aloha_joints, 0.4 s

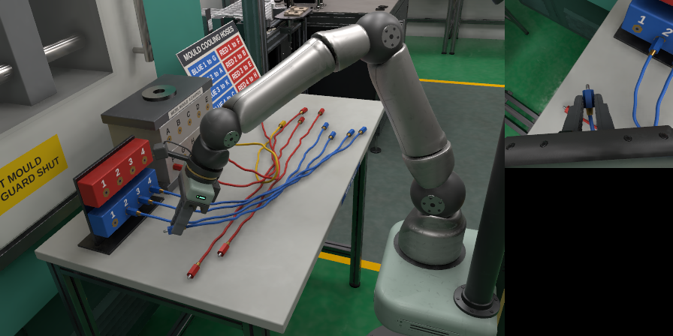R joints 6 20 53 100 -29 41 23, 508 345 97, 40 29 -87, 58 -81 0, 16. Torso joints 349. Base. Camera 47 943 664, 37 -77 -52, -92 -39 -8
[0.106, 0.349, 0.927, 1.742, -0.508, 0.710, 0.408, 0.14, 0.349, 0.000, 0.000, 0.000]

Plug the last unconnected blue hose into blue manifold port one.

[-0.091, 0.431, 0.749, 1.593, -0.687, 0.828, 0.780, 0.00, 0.348, 0.000, 0.000, 0.000]
